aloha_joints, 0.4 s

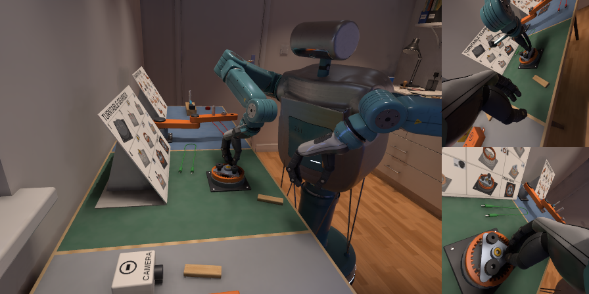R joints 128 -3 -114 86 108 -105 172, 502 -52 67, 1 0 -100, -4 -100 0, 16, tips 15 31 124, 24 62 125, 6 62 126. L joints 136 72 -110 116 112 -57 -20, 502 250 133, 0 0 -100, -50 87 0, 29, tips 15 -25 124, 24 -69 125, 6 -68 125. Torso joints 129. Base. Camera 996 563 440, -54 -75 -38, -82 57 5
[2.375, 1.249, -1.921, 2.030, 1.962, -0.997, -0.346, 0.30, 0.015, -0.025, 0.124, 0.024, -0.069, 0.125, 0.006, -0.068, 0.125, 2.226, -0.044, -1.985, 1.497, 1.879, -1.836, 3.009, 0.17, 0.015, 0.031, 0.124, 0.024, 0.062, 0.125, 0.006, 0.062, 0.126, 0.129, 0.000, 0.000, 0.000]

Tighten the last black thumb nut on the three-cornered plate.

[2.374, 1.248, -1.921, 2.029, 1.962, -0.996, -0.346, 0.30, 0.015, -0.025, 0.124, 0.024, -0.068, 0.125, 0.006, -0.068, 0.125, 2.219, 0.001, -1.942, 1.615, 1.742, -1.829, 2.873, 0.15, 0.015, 0.030, 0.124, 0.024, 0.062, 0.124, 0.006, 0.063, 0.126, 0.130, 0.000, 0.000, 0.000]
